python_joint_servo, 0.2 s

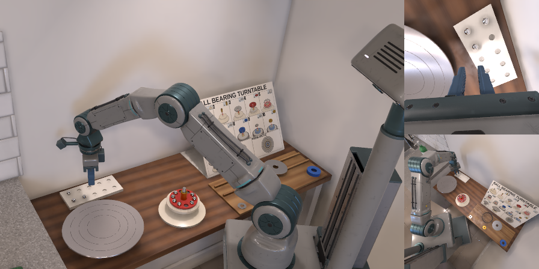R joints 25 51 -3 75 3 55 -43, 617 -285 102, 0 0 -100, 25 -97 0, 21. Torso joints 537. Base. Camera 326 865 1060, -4 -84 -54, -99 -2 10
arm.servo_j([0.440, 0.887, -0.052, 1.304, 0.044, 0.951, -0.754])
arm.gripper.move(0.021)
torso.move(0.537)
base.move(0.000, 0.000, 0.000)

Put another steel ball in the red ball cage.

arm.servo_j([0.437, 0.995, -0.041, 1.195, 0.037, 0.942, -0.771])
